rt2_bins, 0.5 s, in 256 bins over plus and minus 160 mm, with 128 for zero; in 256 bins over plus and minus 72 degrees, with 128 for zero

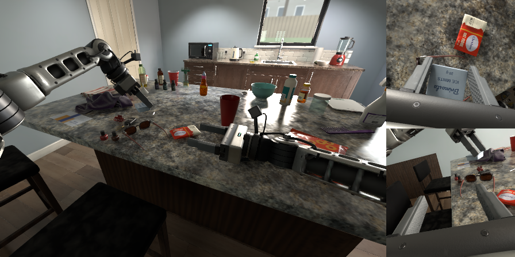R 477 168 128, 1 100 0, 100 -1 0, 77. L 586 423 149, 45 -34 -83, -60 -80 0, 56. Camera 123 36 358, 80 34 -49, 39 -92 0

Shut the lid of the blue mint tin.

0 128 128 128 128 128 128 76 164 194 96 128 128 171 155
